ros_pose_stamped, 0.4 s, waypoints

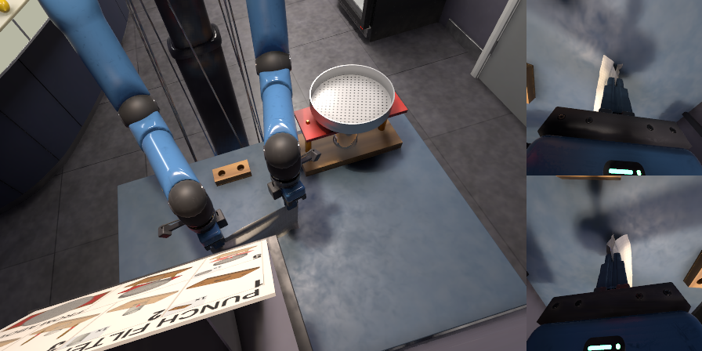R 534 -84 116, 5 0 -100, -98 -20 -4, 2. L 493 127 120, 5 0 -100, 98 20 5, 2. Base. Camera 872 53 886, -54 3 -84, 27 95 -13
right_pose: {position: {x: 0.5340, y: -0.0835, z: 0.1162}, orientation: {x: -0.774, y: 0.633, z: -0.016, w: 0.016}}
right_gripper: {position: 0.0020}
left_pose: {position: {x: 0.4929, y: 0.1272, z: 0.1196}, orientation: {x: 0.633, y: 0.774, z: 0.017, w: 0.020}}
left_gripper: {position: 0.0023}
base: {forward: 0.0000, left: 0.0000, turn_left: 0.000}

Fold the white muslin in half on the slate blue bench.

right_pose: {position: {x: 0.5610, y: -0.0743, z: 0.1215}, orientation: {x: -0.813, y: 0.578, z: -0.039, w: 0.056}}
right_gripper: {position: 0.0000}
left_pose: {position: {x: 0.4907, y: 0.1286, z: 0.1251}, orientation: {x: 0.579, y: 0.813, z: 0.053, w: 0.040}}
left_gripper: {position: 0.0054}
base: {forward: 0.0001, left: 0.0000, turn_left: 0.000}
